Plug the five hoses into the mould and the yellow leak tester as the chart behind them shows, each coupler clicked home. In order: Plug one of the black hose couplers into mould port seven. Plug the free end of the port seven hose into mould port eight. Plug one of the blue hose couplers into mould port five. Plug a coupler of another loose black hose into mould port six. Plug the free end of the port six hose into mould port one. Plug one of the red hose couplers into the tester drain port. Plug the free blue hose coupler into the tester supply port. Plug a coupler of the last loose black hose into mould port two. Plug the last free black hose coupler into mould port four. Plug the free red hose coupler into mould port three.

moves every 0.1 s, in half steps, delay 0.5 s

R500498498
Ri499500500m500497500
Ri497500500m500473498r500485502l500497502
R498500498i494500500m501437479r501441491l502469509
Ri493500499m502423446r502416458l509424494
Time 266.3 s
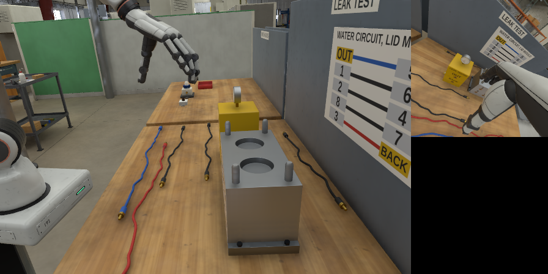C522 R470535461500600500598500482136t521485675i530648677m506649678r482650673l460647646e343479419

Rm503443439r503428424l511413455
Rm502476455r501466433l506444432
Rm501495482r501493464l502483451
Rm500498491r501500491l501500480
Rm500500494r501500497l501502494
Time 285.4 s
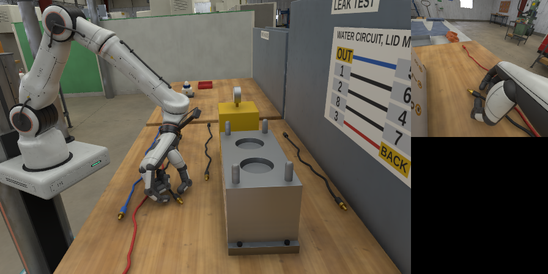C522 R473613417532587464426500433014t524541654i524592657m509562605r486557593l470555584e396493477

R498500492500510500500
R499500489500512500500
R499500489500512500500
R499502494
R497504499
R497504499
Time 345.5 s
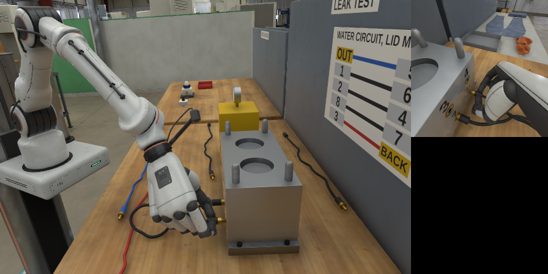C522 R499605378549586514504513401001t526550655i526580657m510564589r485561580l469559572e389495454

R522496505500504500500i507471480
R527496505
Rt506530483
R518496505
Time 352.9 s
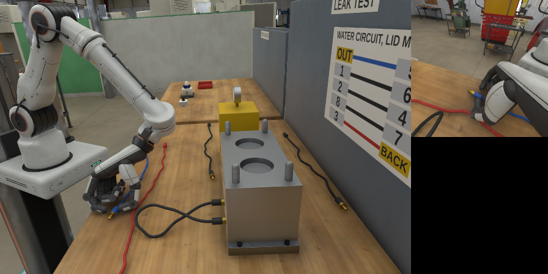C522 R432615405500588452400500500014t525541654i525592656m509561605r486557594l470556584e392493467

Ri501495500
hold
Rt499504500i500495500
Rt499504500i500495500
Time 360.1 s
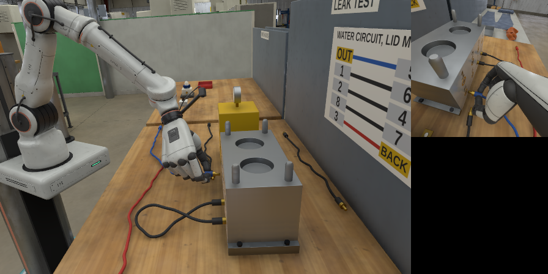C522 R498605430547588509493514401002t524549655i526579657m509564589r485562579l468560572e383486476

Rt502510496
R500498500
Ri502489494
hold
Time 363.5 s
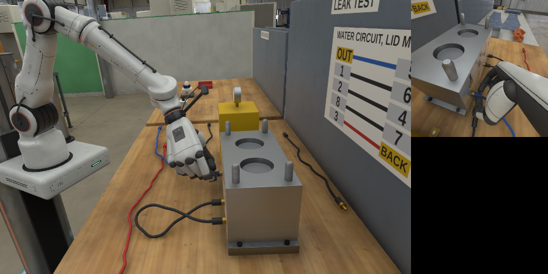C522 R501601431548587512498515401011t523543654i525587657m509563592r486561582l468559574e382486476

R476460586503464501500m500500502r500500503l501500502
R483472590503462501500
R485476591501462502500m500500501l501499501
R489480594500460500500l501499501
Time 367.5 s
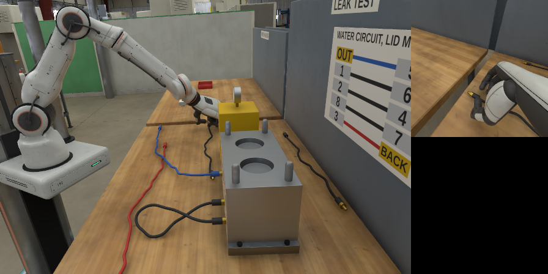C522 R501611562491587548599501517014t524541654i524592657m509562605r486557594l470556585e395494498

hold
Rt500505500i500495500
hold
hold
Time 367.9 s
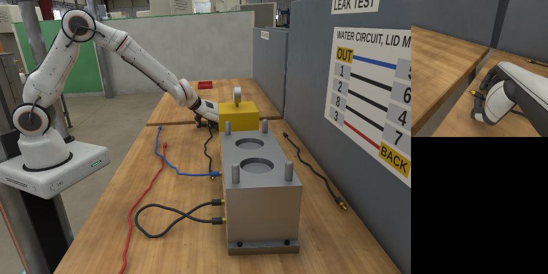C522 R501614563492587548599500516014t524541654i525592656m509562605r486557594l470556585e397495499

Rt500502500i501495500
R497500499t500502500
Ri500495500
Rt499503500i500495500
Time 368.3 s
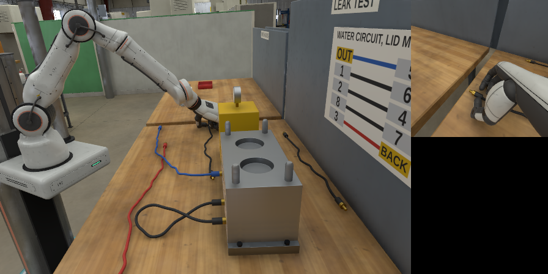C522 R501614563492587548599500516009t525545654i525589656m509562605r486557594l470556585e397495499

Rt499503500
Rt499499500i500500501
Rt500506497i501494497m500500499r500500498l501500498
Rt501513494i502488493m500500496r500500496l501500496
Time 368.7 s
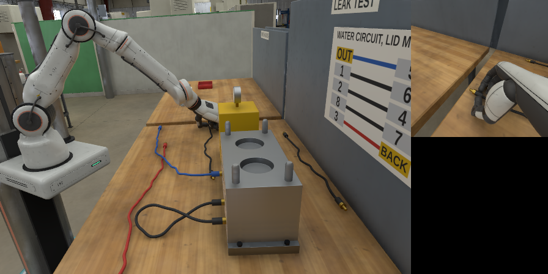C522 R501614563492587548599500516005t525547654i526585656m509562605r486557594l470556585e397495499

Rt502518492i503483490m500500495r500500496
R500486500t502512495i503488493m500500495r500500496l501501496
R504460503t502509497i502491496m500500495r500500496l501501496
R497436504502500499500t502508498i502492497m500500496r500500496
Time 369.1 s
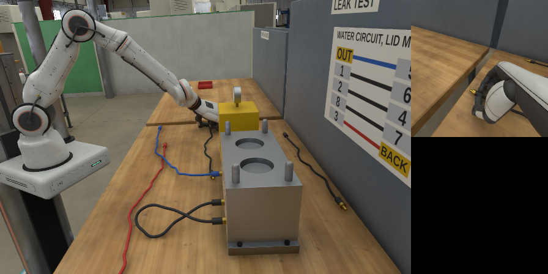C522 R501614563492587548599500516003t524548654i526582657m509562605r486557594l470556584e397495499

R482426504501500502500m500500496r500501496l500501497
R452426507502502508500t502510496i501490495m500500496r500501496l500501497
R418432510501504513500t502512495i501488493m500500496r500501496l500501497
R392440511503506516500t502513494i502486492m500500496r499501496l500501497
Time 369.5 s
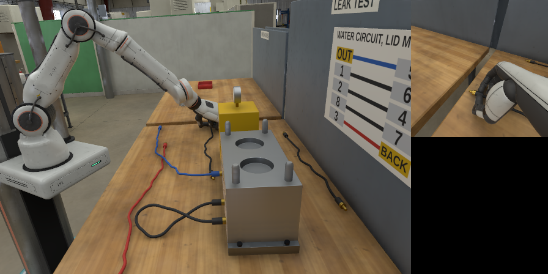C522 R501611564492587548599500516000t524550653i527581656m509562598r486557588l470557579e396494499

R378448513504506518500t503515493i503484491m500501497l500501497
R373458511502506519500t503517492i503483490r499502498
R370464506502508519500m500502498r500502498l500501499
R369466500503508521500t504518492i504482490
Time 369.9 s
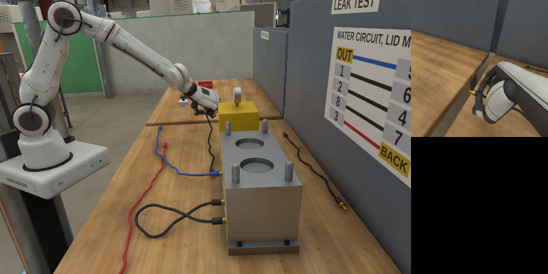C522 R491596565489586550599505514000t524550654i526581656m509562593r486558583l470558575e383487496

R369468493503510521500r500502499
R378474480500514520500
R393480464500518520500
R420484438498522519500
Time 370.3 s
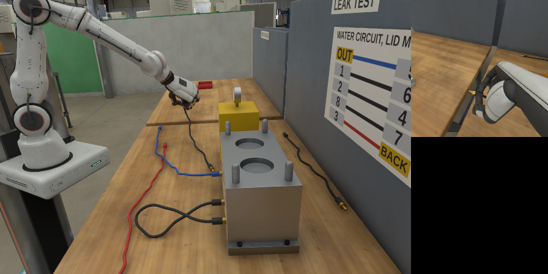C522 R464586567482583553598516507000t524551654i526580656m509563590r486559580l469559572e360479491

R449490405492530517500
R478496382487534515500
R499500372484536512500
R514504370482538509500
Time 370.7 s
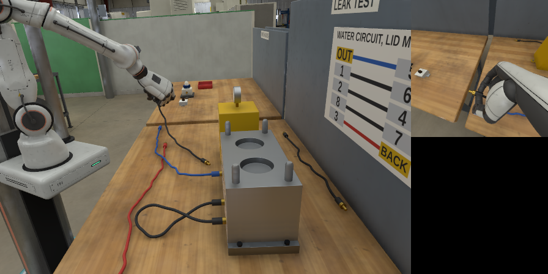C522 R438580563479579557596529495000t525551654i526580656m509564589r486561580l469560572e337478479

R524506372480538505500
R529508374480536505500
R533508372481536502500
R532510375481536498500
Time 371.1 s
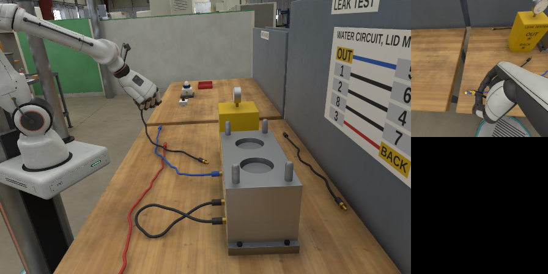C522 R432579540487581557588536469000t525551654i526580656m509564589r486561580l469560572e319482474

R533512372480538496500
R532512376482538495500
R534514376482536495500
R534514376484536494500
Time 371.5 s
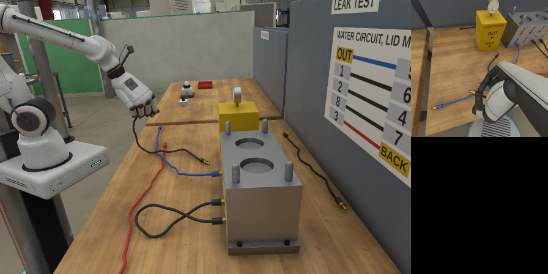C522 R439581512499587549574534442000t525551654i526580656m509564589r486561580l469560572e315483479

R537514377484536494500
R537516377485536492500
R539518376487534491500
R540518377487534491500
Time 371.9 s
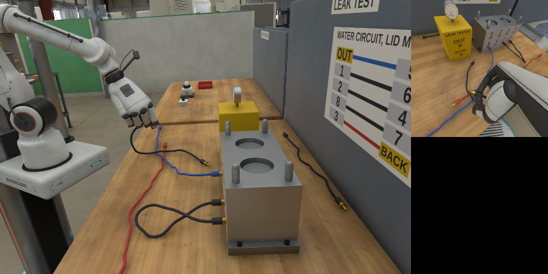C522 R447584484514592538556524420000t525551654i526580656m509564589r486561580l469560572e319482485

R542518378489534490500
R546522381489532490500
R550526381490532489500
R557530391493528490500
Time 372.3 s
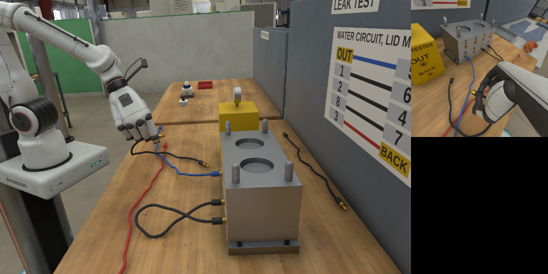C522 R456587456527593525534515407000t525551654i526580656m509564589r486561580l469560572e332479487

R567536402493526490500
R572542428492520493500
R578548459496512495500
R570542485496506497500
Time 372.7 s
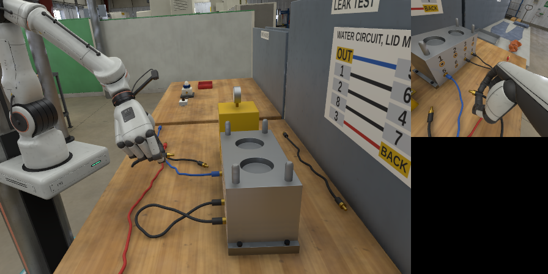C522 R467592430538592512513508401000t525551654i526580656m509564589r486561580l469560572e351478482

R556526496
R536510501
hold
R500500500t503516493i503484491
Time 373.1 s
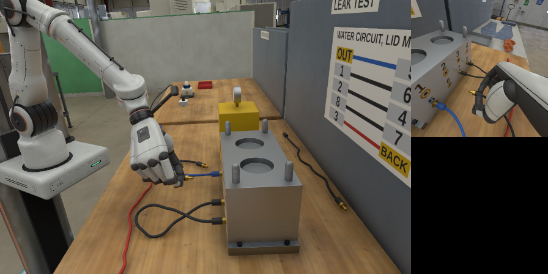C522 R484601413543590505500506400000t525551654i526580656m509564589r486561580l469560572e373483474

Rt503512495i502488493m500501499r499501499l500500499
Rt503507498i502492496r499501498
Rm500500499r500501499
Rl501500500
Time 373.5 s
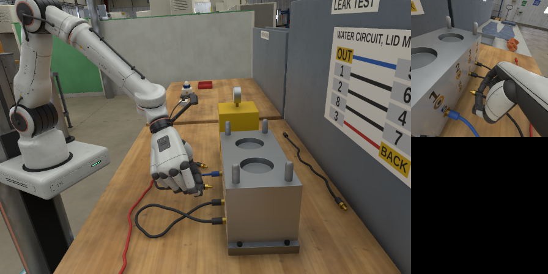C522 R492605413543590503499504400000t525551654i526580656m509564589r486561580l469560572e381486472

Rm500499501
R498498501499500498500
R503498501500496496500
R509498500499492494500
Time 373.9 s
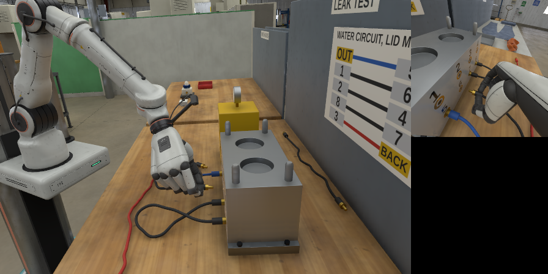C522 R492605413543590503499504400002t526550654i526580657m509565588r485562578l468560571e382486472

R511498499499492494500
R512500501501494493500
R516498501
R518498500499498498500
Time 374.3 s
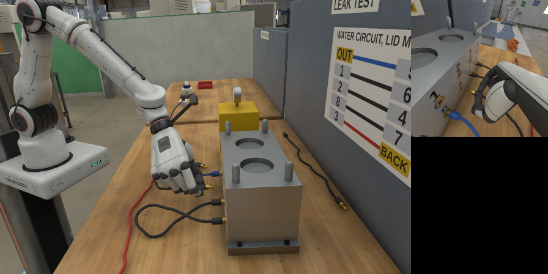C522 R493605413545589504500504400001t526550655i527580657m509564589r486562579l469560571e382486471

R515496499
R509498500
R506498499
R504498500
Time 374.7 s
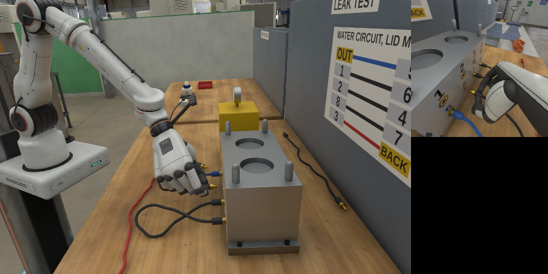C522 R496605413548587506505504400001t526550655i527580657m509564589r486562579l469560571e383487471

R503496501
Rt501509496i501490495r499499500
Rt501511495i501489494
Rt502513494i502487492
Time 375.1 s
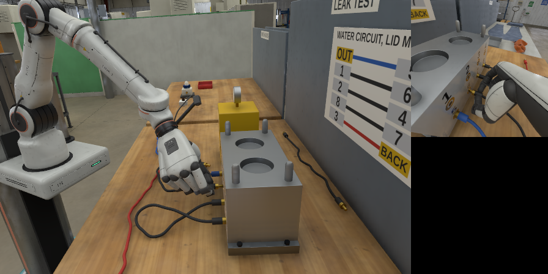C522 R499605413548588506505503400001t526550655i527580657m509564589r486562579l469560571e384488470

Rt502515494i503485492
Rt503517493i504484491
Rt503522489i504479487l501499501
Rt504528484i505472480r500500501
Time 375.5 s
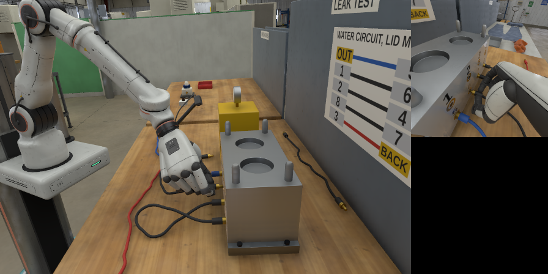C522 R500605413548587505505503400001t526550655i526580657m509564589r486561579l469560571e385488470

R504496505500500500500i502469477
R509496505500504500500t505529483i505468477r500501500
R515496504500506500500i507469478
R518496505500504500500
